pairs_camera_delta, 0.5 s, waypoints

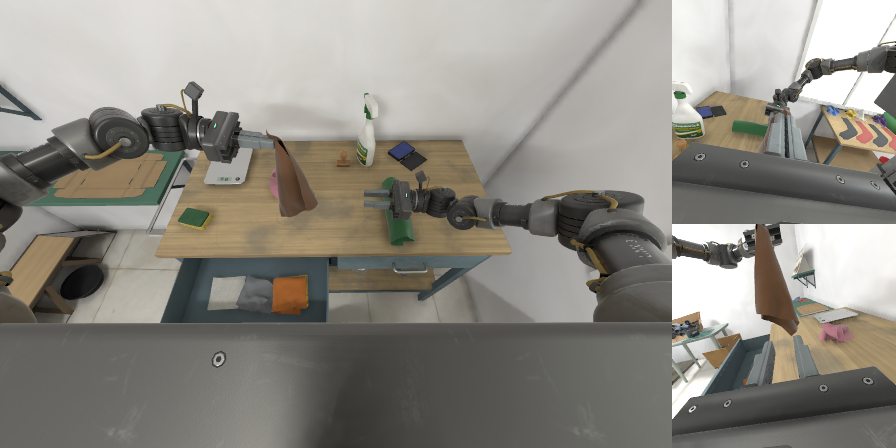R 95 -76 664, -100 -5 4, 6 -86 51, 27. L -147 -181 494, 99 9 11, -1 86 -52, 2. Base. Head 0 59. Camera 1571, 0 -52 -86

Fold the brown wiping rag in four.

R: position x=-6 y=+2 z=-4 rotation rx=+3.2 ry=+11.0 rz=+15.1 | L: position x=+7 y=-11 z=+6 rotation rx=+0.2 ry=-8.0 rz=-13.1 grip=-2 | base forward=+0 left=+0 turn_left=+0.0 | head pan=+0.1 tilt=-0.3
